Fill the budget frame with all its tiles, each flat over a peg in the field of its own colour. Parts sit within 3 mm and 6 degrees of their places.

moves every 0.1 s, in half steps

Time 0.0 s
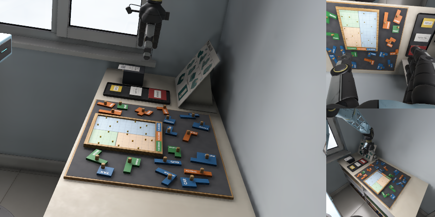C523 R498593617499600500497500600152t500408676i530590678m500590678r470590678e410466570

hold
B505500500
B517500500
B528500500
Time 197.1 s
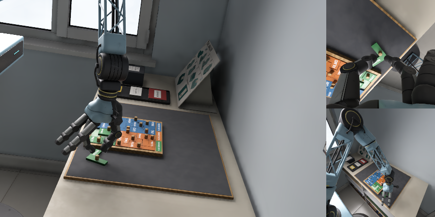C523 R470657526493600497415493448019t500478676i530622659m500520678r470625657e445494589

R500502498e502508508
Re500504506
hold
hold
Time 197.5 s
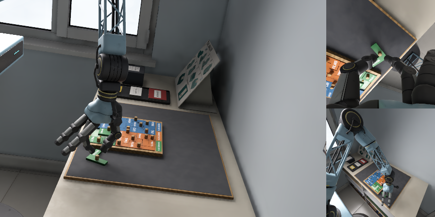C523 R470658526493600497415493448019t500478676i530622659m500520678r470625657e446495590

hold
hold
R500512498498500500500
R500524498
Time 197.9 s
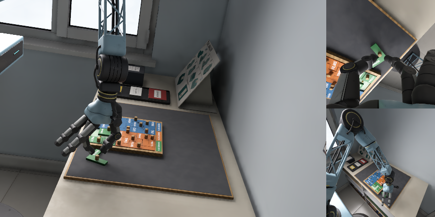C523 R470659525493600496415492448019t500478676i530622659m500520678r470625657e446496590

R500530500
R500524500t500502500i500502498m500498500
R500514498t500505500m500495500
R500508500t500505500m500495500
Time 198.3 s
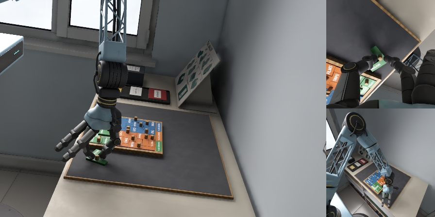C523 R470663525493600496415492448014t500480676i530622660m500517678r470625657e449499589

Rt500505500m500495500
Rt500505500m500495500
Rt500501500m500498499
Rt500503498i500501499m500493497r500498502
R498498500i500497502r500494505
R498490500t500505498i500496504m500493497r500492506
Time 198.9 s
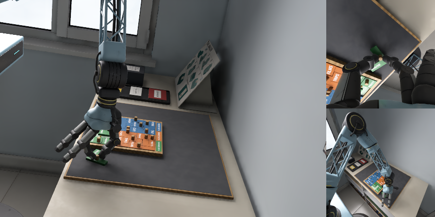C523 R470663525494600496415492448009t500482676i530619662m500515678r470622659e449499588

R500476500i500496503r500493506
R500464502m500494498r500492506
R499456516500496500500t500503500i500498501m500495499
R498454534500492500500t500503499i500497502r500498501
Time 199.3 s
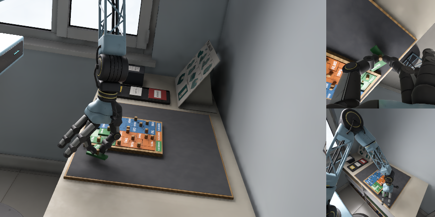C523 R470657526494600496415492447009t500483676i530615665m500515678r470613667e445494590

R493464566500482500500i500497502r500499500
R492480596500474500500i500497502r500499501
R489492619502468500500e441480565
R490498623502468500500e441484565
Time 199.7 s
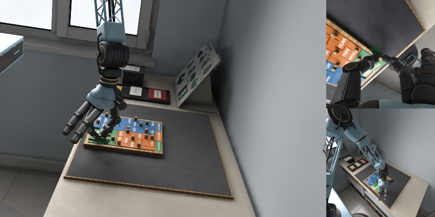C523 R469652544495600495425493434009t500483676i530611667m500515678r470612667e433488600

R489504607500472500500r500501499
R492508582500478500500
R496512554502484500500
R499516532r500499500
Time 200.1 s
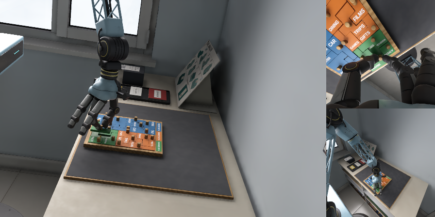C523 R467653561496600494437493423009t500483676i530611668m500515678r470612667e425487609

R499514514502496500500
R500508506
R500504502
R500502500
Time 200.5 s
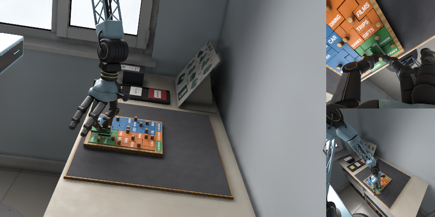C523 R467655564496600495438493422009t500483676i530611668m500515678r470611667e426488609

hold
hold
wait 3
R500506498
R500514498
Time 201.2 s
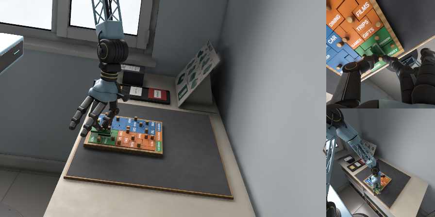C523 R467656564496600495438494422009t500483676i530611668m500515678r470611667e427488609

R502516498
R500514500
R500512500
R500510500
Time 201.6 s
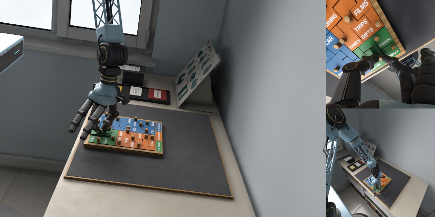C523 R467659563496600495438493422009t500483676i530611668m500515678r470611667e429490609

R502508500
R500506500t500503499m500496498
R500504500500498500500t500501500m500499500
R500504500t500499500m500501500
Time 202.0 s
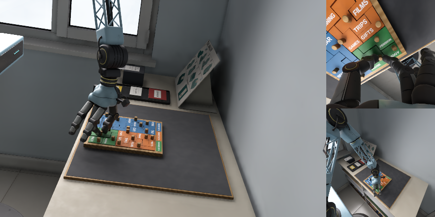C523 R467661563496600495439493421009t500482676i530611668m500515678r470611667e430491608

R500502500
Rt500499500m500501500
Rt500499500m500501500
Rt500497500m500503500
Rt500495500i500504497m500505500r500505497
Rt500497500i500509493r500509494
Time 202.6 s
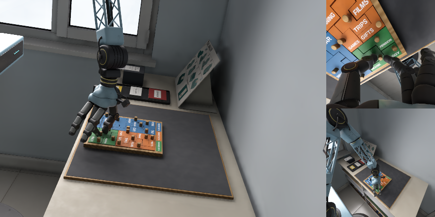C523 R467661563496600495439493421016t500479676i530612667m500519679r470612667e431491608

Ri500511492m500502500r500510492
Ri500509493r500508494
R500492500i500505496m500500499r500505495
R500482500i500502498r500503497
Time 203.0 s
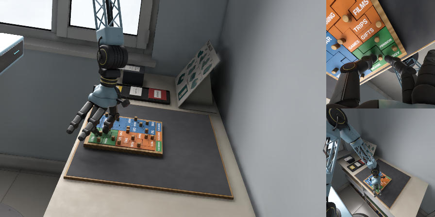C523 R467660563496600495439493421020t500478676i530623659m500521679r470623659e430491608

R500470500r500502498
R500464498i500502498
R506466500i500503497
R516470501t500499499m500501500
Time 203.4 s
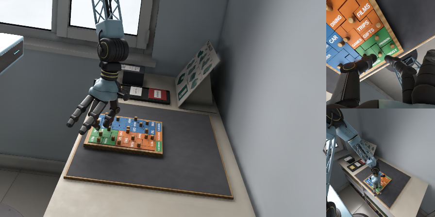C523 R468654563496600495439494421020t500478676i530622659m500521678r470625657e426487609

R534460504t500495499m500504500
R550444506t500492500i500504496m500508500
R564426507t500489500m500510500e469494523
R576414508498500502500t500488500m500511500e473496521
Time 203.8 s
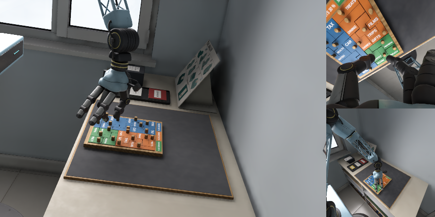C523 R477643564496600495439494421034t500471676i530622659m500528678r470625657e420485611

R583408510t500488500m500512500e479494513
R583406510t500488500m500512500e486492505
R576412506t500488500m500512500e492494500
R572420509t500488500m500511500
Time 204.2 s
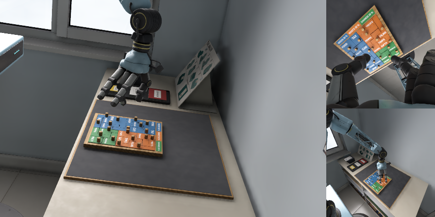C523 R493625566495600494439492421061t500457676i530622659m500542678r470625657e417483613

R558436507t500490500m500509500
R546450504
R530466503
R520480501
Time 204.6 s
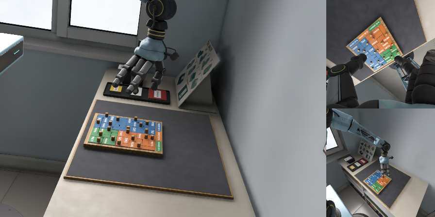C523 R502614568495600494439492421079t500448676i530622659m500550678r470625657e417483612

R508490502
R504496500
hold
hold
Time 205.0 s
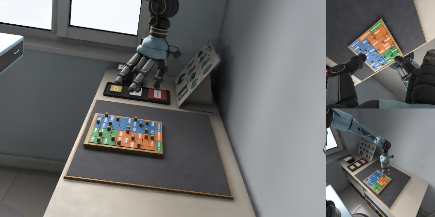C523 R504612568495600494439492421079t500448676i530622659m500550678r470625657e417483612

hold
hold
hold
hold
